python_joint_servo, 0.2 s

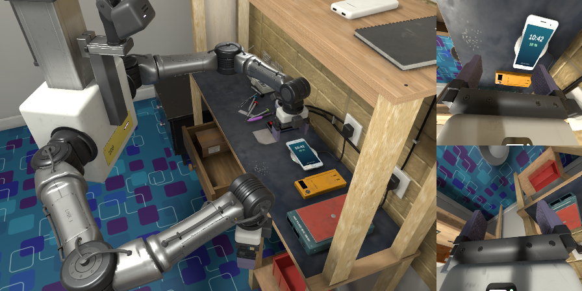R joints 97 53 -87 94 95 -98 42, 549 -320 202, 0 0 -100, 0 100 0, 94. L joints 89 31 -86 76 88 -93 -16, 628 190 131, 0 0 -100, 88 48 0, 94. Torso joints 277. Base. Camera 591 -785 934, -16 73 -67, 98 19 -4
right.servo_j([1.695, 0.920, -1.524, 1.649, 1.657, -1.710, 0.737])
right.gripper.move(0.094)
left.servo_j([1.548, 0.538, -1.506, 1.332, 1.538, -1.619, -0.275])
left.gripper.move(0.094)
torso.move(0.277)
base.move(0.000, 0.000, 0.000)

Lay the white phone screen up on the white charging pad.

finish()
